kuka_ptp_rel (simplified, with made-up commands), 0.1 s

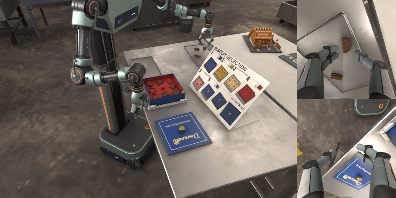R joints -1 27 113 29 -109 -79, 401 -340 103, 0 0 -100, 0 100 0, 50, tips 0 -34 145, 12 33 146, -12 33 146. L joints 14 51 55 50 -82 165, 417 644 53, 0 0 -100, 98 20 0, 37, tips 0 28 145, 12 -27 146, -12 -27 147. Torso joints 854. Base. Camera 840 -941 822, -41 64 -65, 86 51 -4

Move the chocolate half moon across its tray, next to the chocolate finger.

R: GRIP(49.4)
L: PTP_REL {A1 0.90, A2 -1.15, A3 -2.00, A4 -1.18, A5 1.00, A6 -1.01}
L: GRIP(37.0)
